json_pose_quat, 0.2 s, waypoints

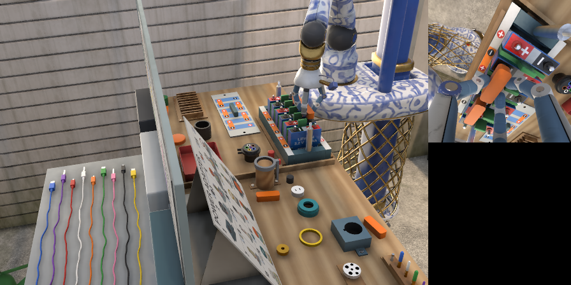R 304 311 131, 2 -3 -100, 100 2 2, 24, tips 0 -25 147, 14 10 146, -15 9 146. Base. Camera 785 1513 838, -12 -83 -54, -98 18 -5
{"arm": {"position": [0.304, 0.311, 0.131], "rotation": [0.017, 0.699, 0.715, -0.004], "gripper": 0.024, "thumb": [0.000, -0.025, 0.147], "index": [0.014, 0.010, 0.146], "middle": [-0.015, 0.009, 0.146]}, "base": [0.000, 0.000, 0.000]}

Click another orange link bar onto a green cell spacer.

{"arm": {"position": [0.304, 0.311, 0.126], "gripper": 0.009, "thumb": [0.000, -0.019, 0.145], "index": [0.012, 0.006, 0.145], "middle": [-0.014, 0.007, 0.145]}}
